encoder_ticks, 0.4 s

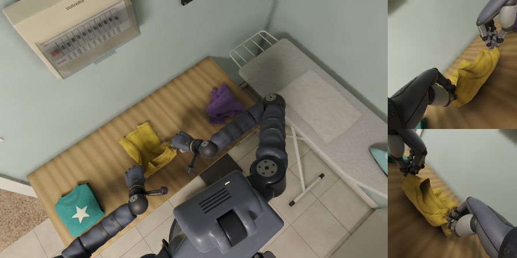R joints 64 54 -98 137 7 -67 81, 424 -106 130, 23 9 -97, 90 35 24, 0, tips 15 41 124, 21 53 126, 2 49 126, -13 47 122, -28 49 109. L joints 62 50 -96 136 7 -69 79, 424 87 129, 23 -9 -97, -90 36 -24, 0, tips 13 -40 125, 22 -50 125, 5 -52 126, -13 -47 121, -28 -49 109. Torso joints 761. Base. Camera 83 70 1266, 30 -24 -92, -63 -78 0
2774,2657,931,3611,2127,1291,2966,0,15,41,124,21,53,126,2,49,126,-13,47,122,-28,49,109,2751,2615,957,3600,2130,1263,2951,0,13,-40,125,22,-50,125,5,-52,126,-13,-47,121,-28,-49,109,761,0,0,2048

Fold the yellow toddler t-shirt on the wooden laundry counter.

2690,2684,888,3625,1999,1335,2968,0,20,73,107,19,33,117,5,39,120,-13,47,122,-27,49,109,2672,2639,912,3615,2011,1306,2950,0,19,-76,106,19,-29,115,5,-41,120,-13,-47,121,-28,-49,109,761,0,0,2048
